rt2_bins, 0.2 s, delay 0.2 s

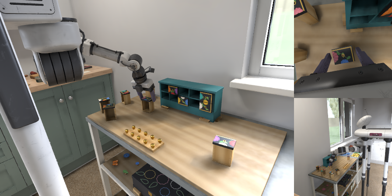R 678 140 94, 34 6 -94, 18 -98 0, 76. Base. Camera 99 -490 427, 63 69 -36, 71 -70 -8

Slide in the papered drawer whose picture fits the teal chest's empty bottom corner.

0 128 128 127 128 128 128 79 128 128 128
